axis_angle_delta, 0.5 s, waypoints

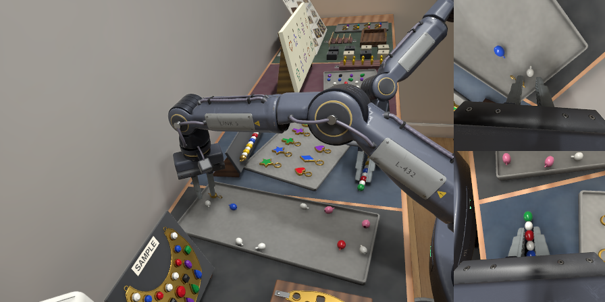R 350 -46 856, -3 57 -82, 100 4 0, 15. L 677 179 886, 5 -5 -100, 73 68 0, 22. Base. Camera 205 719 1440, 49 -69 -53, -85 -50 -14

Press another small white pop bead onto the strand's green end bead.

right position: 0.0 0.0 -0.1; rotation: 0.37 -0.89 -0.25 0.2; gripper: 0.0
left position: 0.0 0.1 -2.6
base: 0.0 0.0 0.0
